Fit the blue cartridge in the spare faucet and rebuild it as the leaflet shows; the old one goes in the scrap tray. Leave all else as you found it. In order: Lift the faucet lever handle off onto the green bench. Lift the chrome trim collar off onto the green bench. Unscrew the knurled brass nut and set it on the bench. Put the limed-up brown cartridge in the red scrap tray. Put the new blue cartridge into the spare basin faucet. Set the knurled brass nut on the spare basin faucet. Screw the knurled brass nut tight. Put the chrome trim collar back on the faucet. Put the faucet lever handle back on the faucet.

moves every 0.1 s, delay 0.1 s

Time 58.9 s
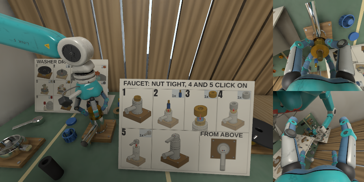C532 R543458276410542509500481598126t500427623i572500623m500572623r428500623e622492239 L458565322500600500416500446042t500530623i524500623m500474623r468500623e391487310

L499498499500455500500t500466479i456500463m500545463r547500466
L498498499500447500500t500468480i458500464m500544464
L498498499500445501500i459500466m500543466
L497497498500445501500t500469481
L497497497500445500500
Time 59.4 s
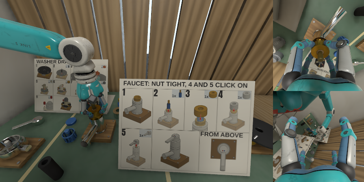C532 R543458276410542509500481598126t500427623i572500623m500572623r428500623e622492238 L458566322500600500492500400038t500527622i522500622m500476622r469500622e391491308

L497498496500445500500m500543465
L498497495499445500500
L498497495499445500500
L499498494499445500500
L499497493500445500500
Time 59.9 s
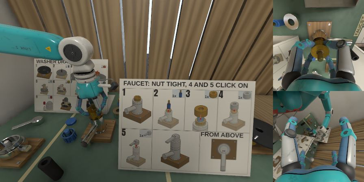C532 R543458276410542508500481598126t500427623i572500623m500572623r428500623e622492238 L458566323500600500580500440038t500527622i522500622m500476622r469500622e389496305

L500497493500446500500
L501498493499446500500
L502497493499445499500
L503497494500445499500
L504497494500446499500
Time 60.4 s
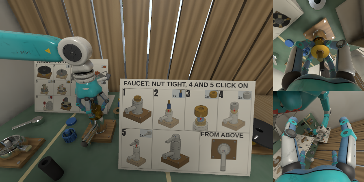C532 R543458276410542508500481598126t500427623i572500623m500572623r428500623e622492238 L457566323499600500593501536038t500527622i522500622m500476622r469500622e389501303

L504497495500446499500
L505497495500446499500
L505497496500446499500
L506497497500445499500
L506497498500445499500
